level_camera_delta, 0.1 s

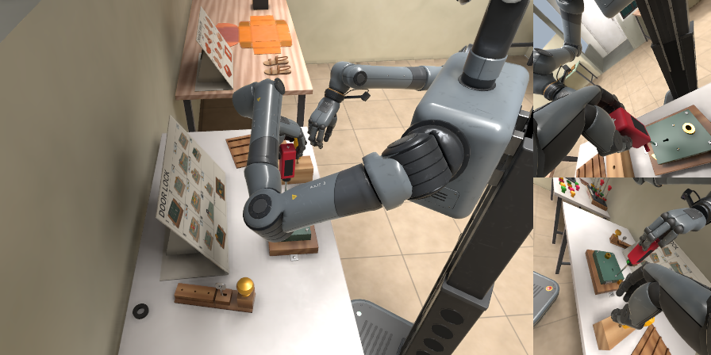R 178 801 1024, -1 100 0, -68 -1 -74, 24, tips 17 26 124, 25 67 125, 6 67 125, -13 40 67. L 58 744 887, 0 100 1, -97 1 -25, 36, tips 12 -20 123, 26 -71 125, 6 -72 125, -14 -43 56. Base. Camera 1005, 0 69 73, 100 1 0

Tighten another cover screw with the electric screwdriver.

R500500500500500500501t500499500i500500500r500500500 L500497500500500500485t504468490i499516496m500517494r500500500 B500500500
